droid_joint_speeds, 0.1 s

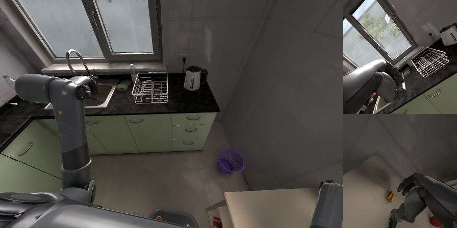R joints -7 18 39 84 -18 -76 44, 245 -703 77, -28 -1 -96, 7 -100 -1, 50, tips 17 14 123, 27 80 124, 6 80 125, -13 40 67. L joints 10 20 22 136 14 -93 8, 498 422 406, 32 10 -94, -91 -24 -34, 14, tips 16 -31 123, 25 -62 124, 6 -62 124, -13 -40 66. Torso joints 784. Base. Camera 128 14 739, 68 11 -73, 16 -99 0

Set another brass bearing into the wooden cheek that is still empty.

[0.08, 0.10, 0.01, -0.51, -0.04, 0.44, 0.23, 0.59, 0.000, 0.000, 0.000, -0.001, -0.009, 0.000, 0.000, -0.010, 0.000, 0.000, 0.000, 0.000, -0.01, 0.00, 0.04, 0.00, 0.03, 0.01, -0.02, 0.85, 0.000, 0.000, 0.000, 0.000, 0.000, 0.000, 0.000, 0.000, 0.000, 0.000, 0.000, 0.000, 0.000, 0.000, 0.000, 0.00]
